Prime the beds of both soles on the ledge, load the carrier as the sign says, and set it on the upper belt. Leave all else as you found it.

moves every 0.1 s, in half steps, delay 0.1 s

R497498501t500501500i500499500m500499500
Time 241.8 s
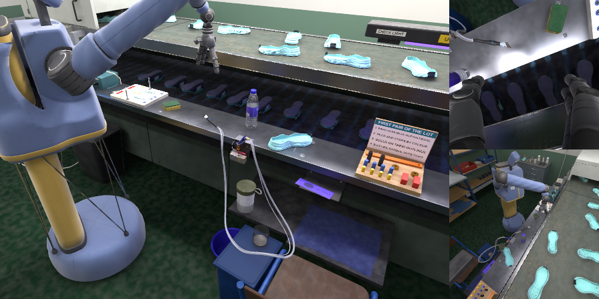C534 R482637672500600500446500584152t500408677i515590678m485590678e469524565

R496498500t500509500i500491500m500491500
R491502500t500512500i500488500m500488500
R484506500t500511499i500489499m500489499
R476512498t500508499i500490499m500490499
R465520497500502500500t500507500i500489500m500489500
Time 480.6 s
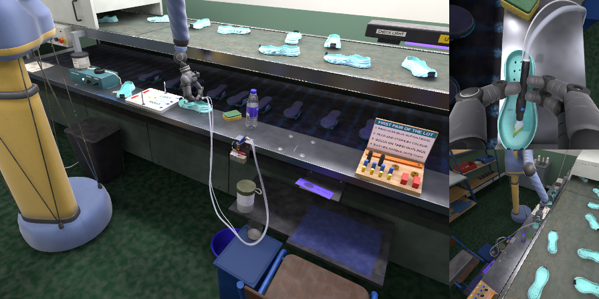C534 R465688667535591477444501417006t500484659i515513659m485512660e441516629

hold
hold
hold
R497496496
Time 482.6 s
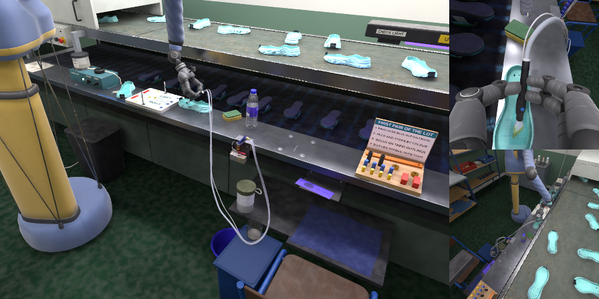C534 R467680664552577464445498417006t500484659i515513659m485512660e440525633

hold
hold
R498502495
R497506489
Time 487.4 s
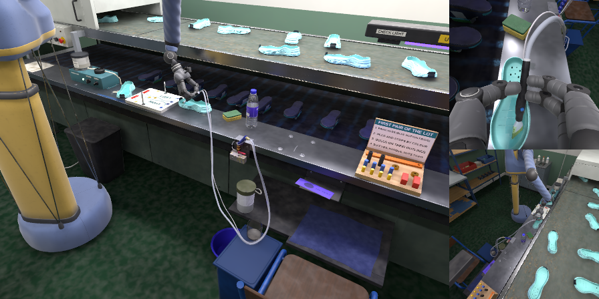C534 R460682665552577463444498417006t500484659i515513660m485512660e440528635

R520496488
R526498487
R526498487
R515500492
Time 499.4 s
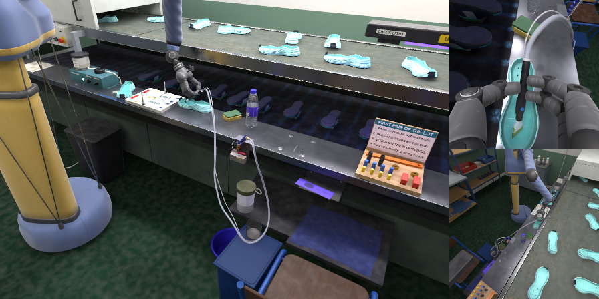C534 R464681671554577466448498414006t500484658i515513659m485512660e440529636

hold
R496494500
hold
hold
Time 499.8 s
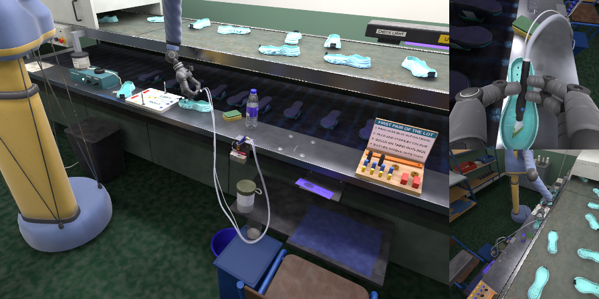C534 R463681671554577466448498414006t500484658i515513659m485512660e440529636

hold
R496486498t500518488i500484490m500487493
R498476495
R497466480509500500500
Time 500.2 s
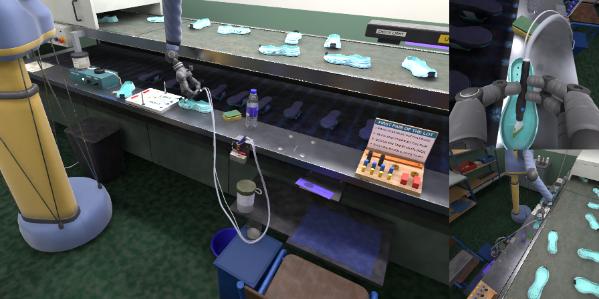C534 R463680671554577466448498414006t500484658i515513659m485512660e440529636

R493468462520498504500
R489484444528496506500
R487506436532496508500
R489516440529498509500
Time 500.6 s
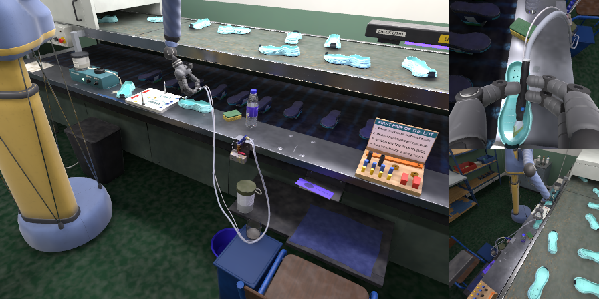C534 R462676664553581476449507414006t500484658i515513659m485512660e441514628

R493514451526498507500
R494508465519498506500
R495504477513498505500
R498500487507498504500
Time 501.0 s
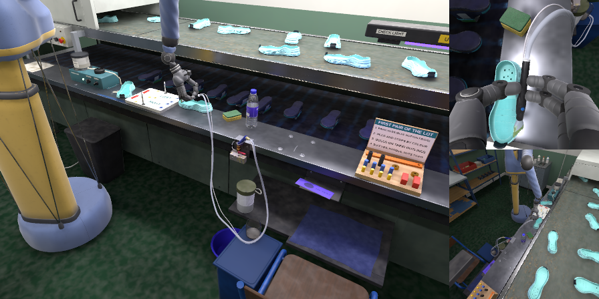C534 R461680655550586491450520416006t500484658i515513659m485512660e440502622

R497498494504498502500
hold
hold
hold
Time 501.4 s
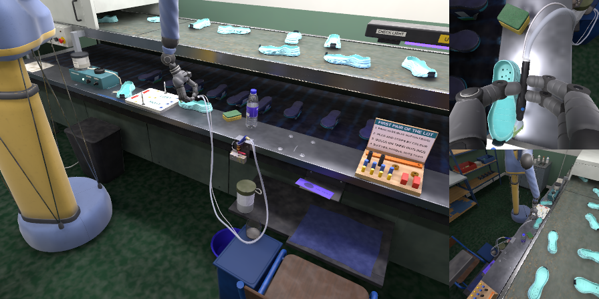C534 R460680653548587494450522416006t500484658i515513659m485512660e440499621

hold
R506498489501502503500
R515500481503506506500
R529504463504512514500
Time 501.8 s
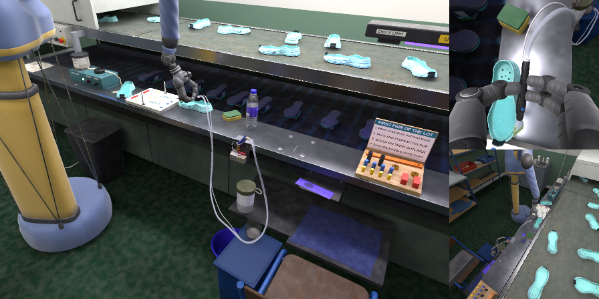C534 R461680653547588494450522416006t500484658i515513659m485512660e440499621

R540506447506518519500
R552508433507522524500
R556510430508524527500
R558510427508524527500
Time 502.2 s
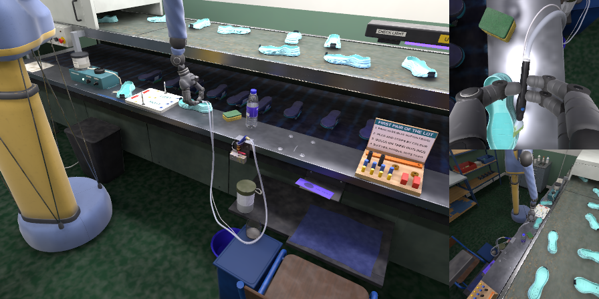C534 R469682643535593493437518424006t500484658i515513659m485512660e439494620

R558510427510524528500
R558512427508524527500
R557514428509524525500
R547524439506520522500
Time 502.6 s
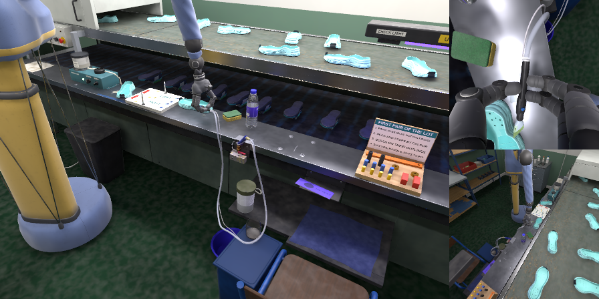C534 R481686627514599494422508438006t500484658i515513659m485512660e439494619

R536538451505516516500
R517550473502508508500
R506550489501504503500
R497542501
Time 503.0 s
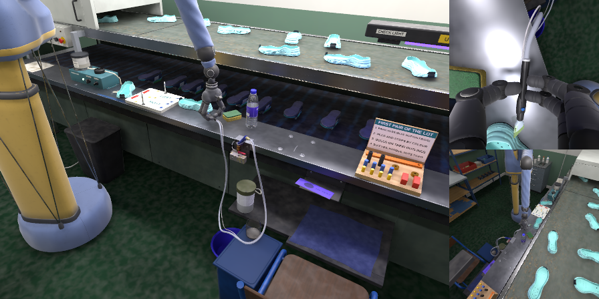C534 R489694617501600498415500448006t500484658i515513659m485512660e440505622

R496532500
R496522498
R497512496
hold
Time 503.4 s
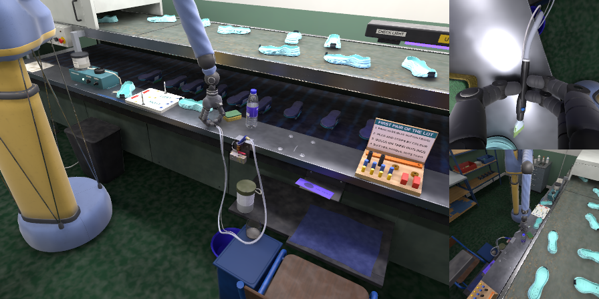C534 R489702617501600498414500448006t500484658i515513659m485512660e441513623

hold
hold
hold
Rt500514492i500488494m500489495
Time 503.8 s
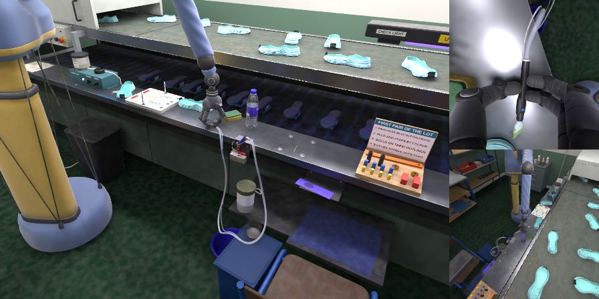C534 R489703617501600498414500448006t500484658i515513659m485512660e441514623

R497500501t500505497i500496498m500496498
Rt500499500i500501500m500501500
Rt500498500i500502500m500502500
Rt500497500i500503500m500503500
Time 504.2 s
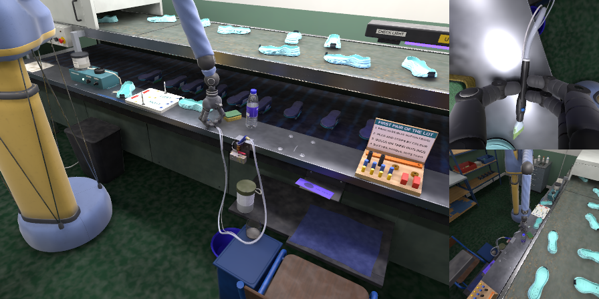C534 R489703617501600498414500448008t500483659i515514660m485513660e441514623

Rt500496499i500504499m500504500
Rt500488500i500513500m500514500
Rt500482501i500519501m500520501
Rt500481510i500524515m500531515
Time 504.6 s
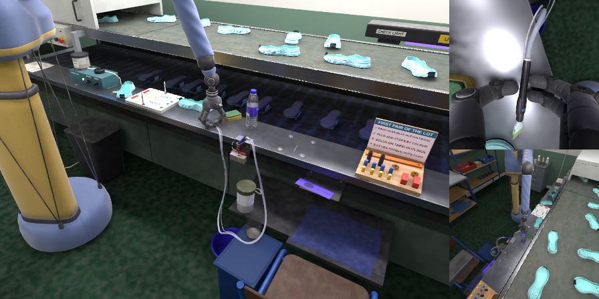C534 R489703617501600498414500448020t500477658i515519659m485518660e441514623

R498496499t500466519i500526518m500538519
Rt500466517i500525516m500538517
Ri500524510m500536510
Rt500481503i500518504m500529504
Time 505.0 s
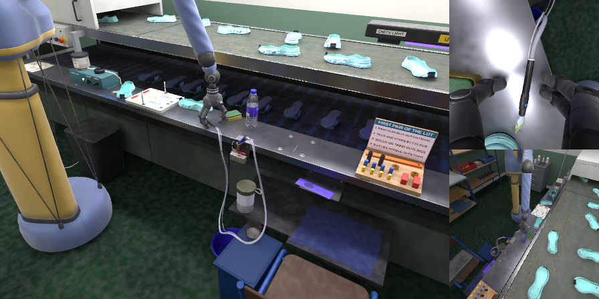C534 R490699617501600498414500448073t500451673i515546676m485546676e441511623

Rt500483501i500508501m500515501
Rt500489500i500500499m500502500
Rt500500499i500499499m500499499
Rt500508499i500498499m500497499
